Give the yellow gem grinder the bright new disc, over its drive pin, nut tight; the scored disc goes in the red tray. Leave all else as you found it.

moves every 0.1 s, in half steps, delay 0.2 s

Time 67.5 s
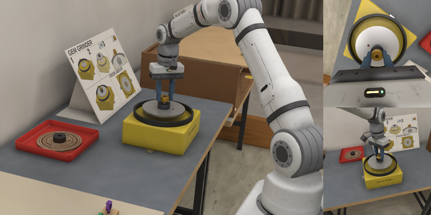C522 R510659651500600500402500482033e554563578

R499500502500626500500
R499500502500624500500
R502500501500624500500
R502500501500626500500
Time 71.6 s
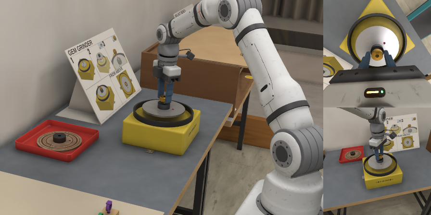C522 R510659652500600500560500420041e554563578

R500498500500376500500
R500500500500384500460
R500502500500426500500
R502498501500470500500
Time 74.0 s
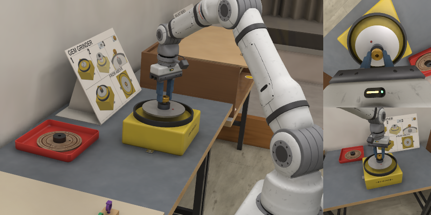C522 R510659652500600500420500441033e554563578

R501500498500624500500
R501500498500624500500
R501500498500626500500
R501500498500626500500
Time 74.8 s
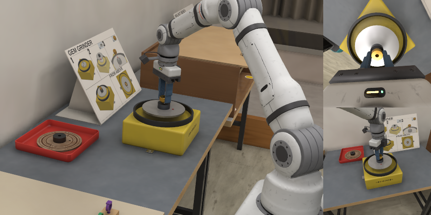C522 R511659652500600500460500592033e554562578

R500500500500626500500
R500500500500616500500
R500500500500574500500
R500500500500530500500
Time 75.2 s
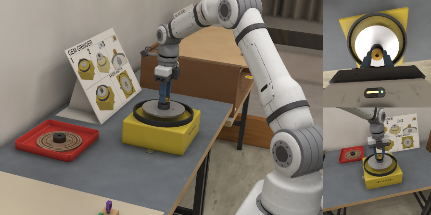C522 R511660652500600500547500588033e554562578

hold
hold
hold
hold
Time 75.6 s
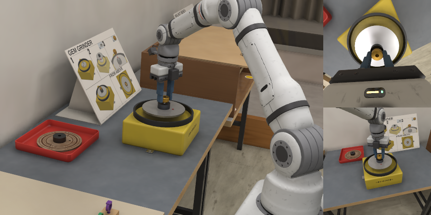C522 R511660651500600500574500568033e554562578

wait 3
R499500502500500500510
R499500502500500500508
hold
hold
R501500498500472500500
R501500498500426500500
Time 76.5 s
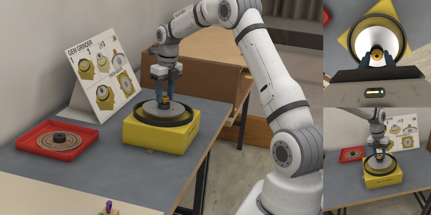C522 R510660652500600500574500567041e554563578

R500500500500390500500
R500498500500376500500
R500500500500374500500
R500500500500376500500
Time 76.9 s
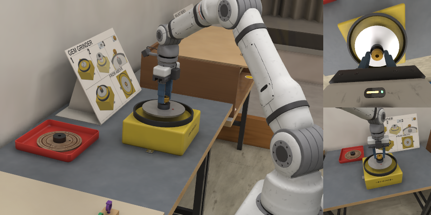C522 R510660652500600500537500593041e554563578

R500500500500376500500
R500500500498374499500
R500498500498374499500
R500500500500376500500
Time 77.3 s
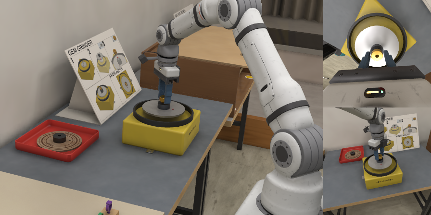C522 R510660652500600501450500587041e554563578

R502500501499376502500
R503500499500376500500
R500500500500374500500
R498498499500374500500
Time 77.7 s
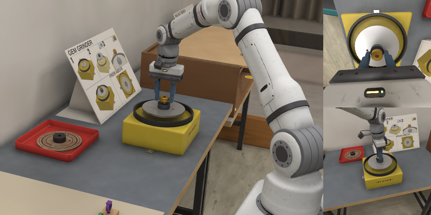C522 R510660652500600500400500504041e554563578

R500498500500376500500
R502500501500376500500
R500500500500374500500
R500500500500374500500
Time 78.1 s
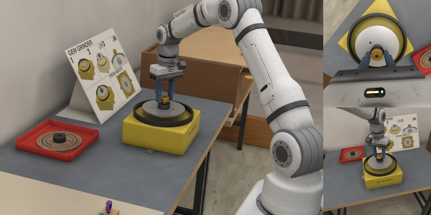C522 R510660652500600500427500432041e554563578

R500500500500376500500
R501500498500376500500
R500498500500376500500
R500498500500374500500
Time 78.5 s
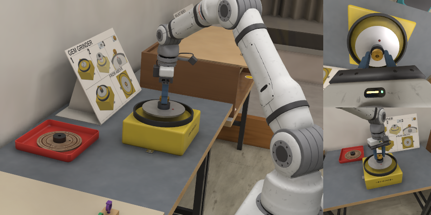C522 R510660652500600500508500400041e554563579

R500500500500374500500
R500500500500376500500
R500500500500376500500
R500500500499376502500
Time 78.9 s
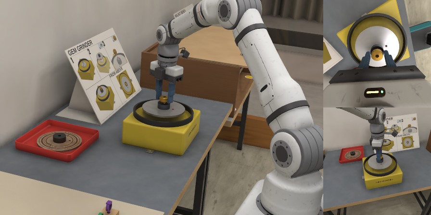C522 R510660652500600500583500445041e553563579

R501500498499402502460
R502498501500450500500
R500498500502486501500
hold
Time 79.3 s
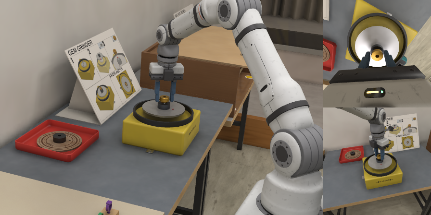C522 R510660652500600499597500524039e554563579

R500498500500528500500
R500498500500574500500
R500498500500610500500
R500498500500624500500
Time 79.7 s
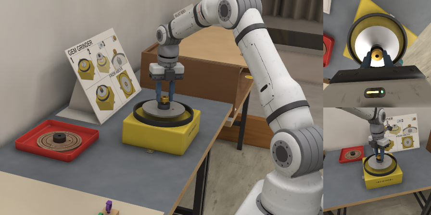C522 R510660652500600500597500524033e554563578

R502498501500626500500
R502498501500624500500
R502498501500624500500
R502498501500626500500
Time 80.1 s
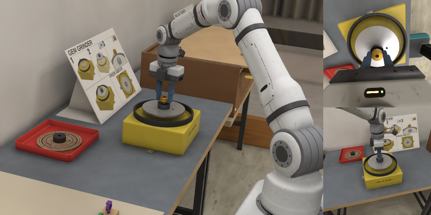C522 R510660652500600500583500444033e554563578

R502498501500626500500
R502498501500624500500
R502498501500624500500
R502498501500626500500
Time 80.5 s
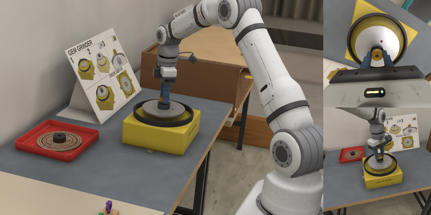C522 R510660652500600500507500400033e554563578

R502498501500626500500
R502498501500624500500
R500498500500624500500
R500498500500626500500
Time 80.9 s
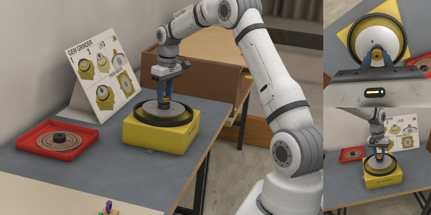C522 R510660652500600500427500432033e554563578

R500498500500626500500
R500498500500626500500
R500498500500624500500
R500498500500624500500
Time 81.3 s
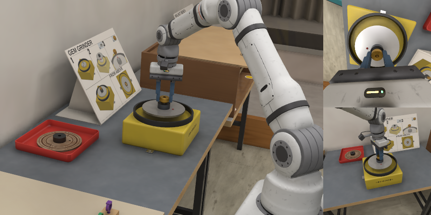C522 R510660652500600500403500526033e553563578

R500498500500626500500
R500498500500626500500
R500498500500624500500
R500498500500624500500
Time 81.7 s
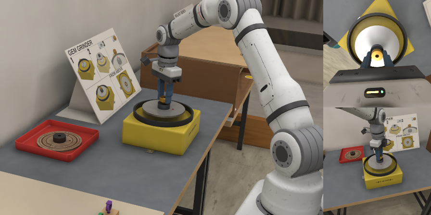C522 R510660652500600500450500587033e553563578

R500498500500626500500
R500498500500626500500
R500498500500598500500
R500498500500550500500
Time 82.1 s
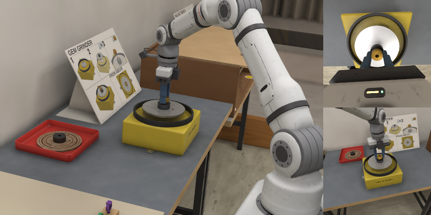C522 R510660652500600500537500593033e553563579

hold
hold
hold
hold
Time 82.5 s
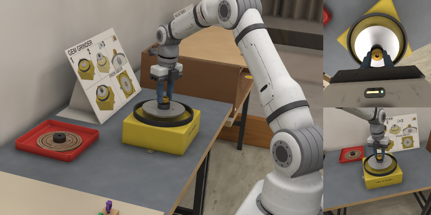C522 R510660652500600500573500568033e553563579

hold
hold
R500496500
hold
hold
R500496500500500500510
R500496500500500500508
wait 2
R500502500500474500500
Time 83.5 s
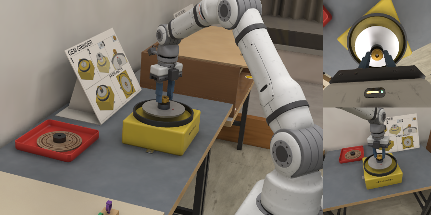C522 R510660652500600500573500568041e554563578

R500502500500426500500
R501500498500390500500
R501500498500378500500
R500498500500376500500
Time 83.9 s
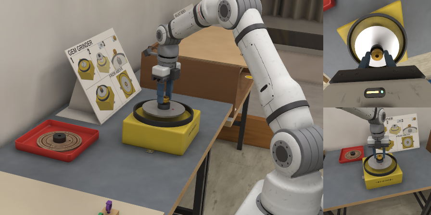C522 R510660652500600500547500588041e553563579

R500500500500374500500
R500500500500374500500
R502500501500374500500
R502498501500376500500
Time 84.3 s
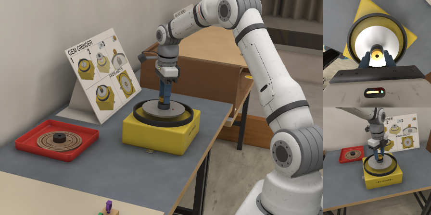C522 R510660652500600500460500592041e553563578

R500500500500376500500
R500500500500376500500
R500500500498374499500
R500500500498374499500
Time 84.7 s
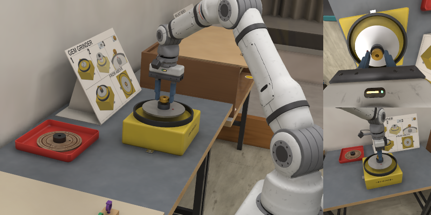C522 R510660652500600501403500526041e554562578

R500500500500376500500
R501498498500376500500
R501498498500374500500
R500498500500374500500
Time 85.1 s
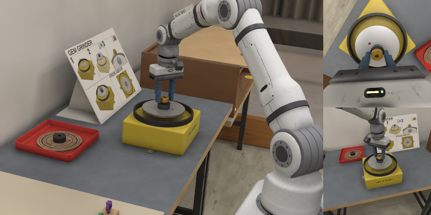C522 R510660652500600500420500441041e553563579

R500500500500376500500
R500500500500376500500
R500500500500376500500
R500500500500374500500
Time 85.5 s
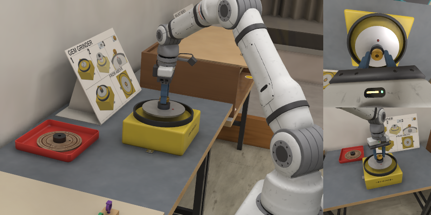C522 R510660652500600500497500400041e554563578

R500500500500374500500
R500500500500376500500
R500498500500376500500
R500498500499374502500
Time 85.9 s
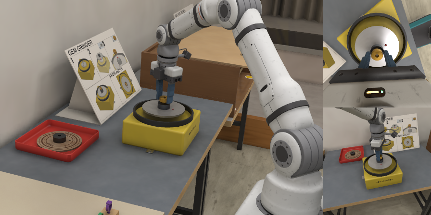C522 R510660652500600500576500436041e553563578

R500498500499374502500
R502500501500402500460
R502500501500450500500
hold
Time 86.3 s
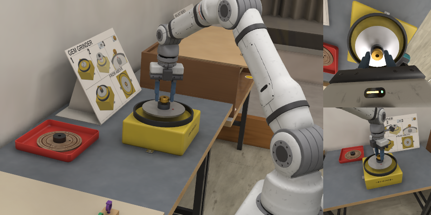C522 R510660652500600500598500518041e554563578

hold
hold
hold
R500500500500528500500
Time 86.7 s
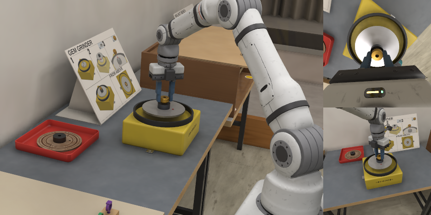C522 R510660652500600500595500531033e554563579

R500500500500574500500
R500500500500610500500
R500500500500624500500
R500500500500626500500
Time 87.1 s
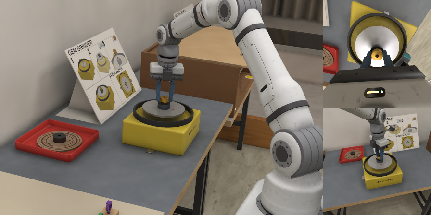C522 R510660652500600500600500497033e554563579

R500500500500624500500
R500500500500624500500
R500500500500626500500
R500500500500626500500
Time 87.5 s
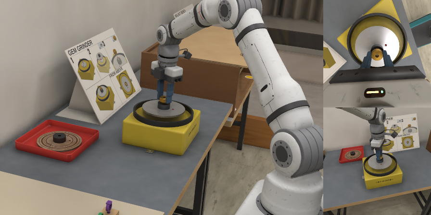C522 R510660652500600500560500420033e554563578

R500500500500624500500
R500500500498624499500
R500500500498626499500
R500500500498626499500
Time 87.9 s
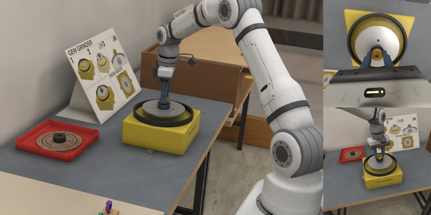C522 R510660652500600500475500403033e554563578

R500500500500626500500
R500500500500624500500
R500500500500624500500
R500500500500626500500
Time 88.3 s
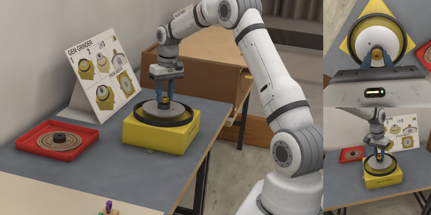C522 R510660652500600500408500460033e554563578

R500500500500626500500
R500500500500624500500
R500500500500624500500
R500500500500626500500
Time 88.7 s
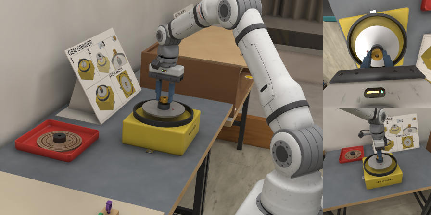C522 R510660652500600500412500547033e554563578

R500500500500626500500
R500500500500626500500
R500500500500624500500
R500500500500624500500
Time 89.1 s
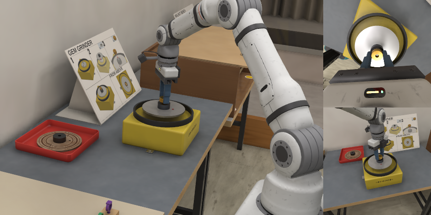C522 R510660652500600500482500598033e553563578

R500500500500626500500
R500500500500598500500
R500500500500550500500
hold
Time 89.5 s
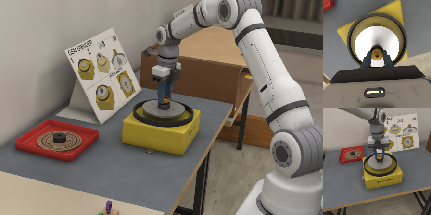C522 R510660652500600500565500576033e553563579

R500500500500502500500
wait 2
R500500500500500500510
R500500500500500500508
hold
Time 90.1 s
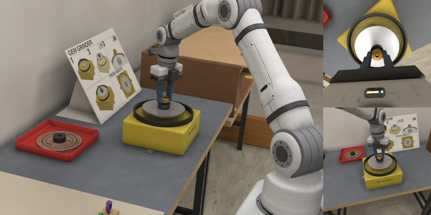C522 R510660652500600500574500568033e553563579

hold
hold
hold
R500498500500476500500
R500498500500432500500
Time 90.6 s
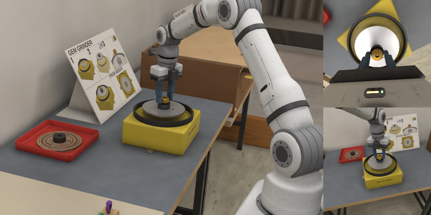C522 R510660652500600500574500568041e553563579

R500500500500400500500
R501500498500388500500
R501500498500386500500
R500498500500386500500
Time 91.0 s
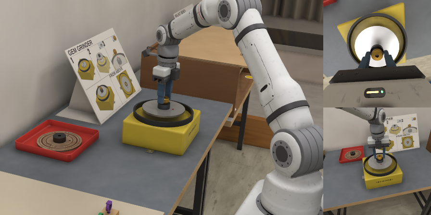C522 R510660652500600500541500591041e553563579

R502500501500386500500
R502500501500386500500
R500500500500386500500
R500500500500386500500
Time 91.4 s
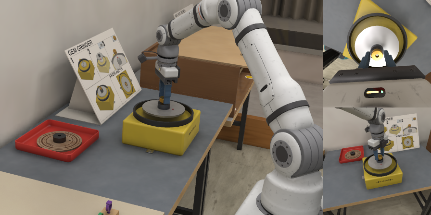C522 R510660652500600500452500587041e554563578

R500500500498388499500
R500500500498388499500
R500498500500386500500
R500498500500386500500
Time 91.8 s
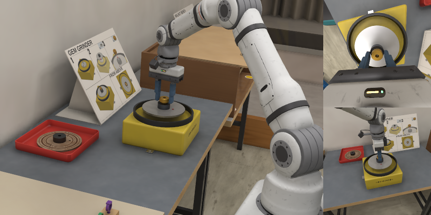C522 R510660652500600500406500534041e553563578

R501498498500386500500
R500500500500386500500
R500500500500412500460
R500500500500454500500
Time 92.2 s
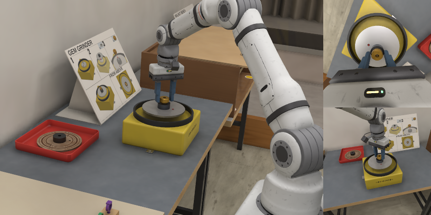C522 R510660652500600500411500455041e553563578

hold
hold
hold
hold
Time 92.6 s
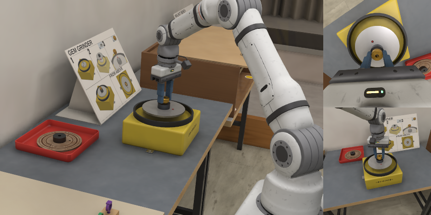C522 R510660652500600500436500423033e553563578

R500500500500524500500
R500500500500564500500
R500500500500594500500
R500500500500604500500
R500500500500606500500
